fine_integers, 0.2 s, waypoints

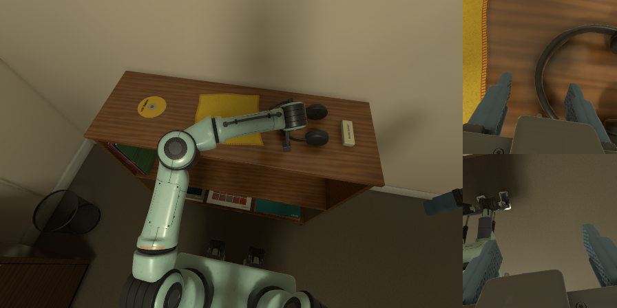R 201 -434 1107, 0 0 -100, 0 -100 0, 94. L 512 -85 943, 59 -1 -81, -3 -100 0, 62. Camera 20 12 1533, 48 9 -87, 18 -98 0
20149,-43424,110721,31414,-2,2,9400,51233,-8485,94254,29807,-388,9698,6203

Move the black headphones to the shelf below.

20147,-43436,110717,31411,-5,-3,9400,51854,-8531,94006,29834,-258,9707,5803
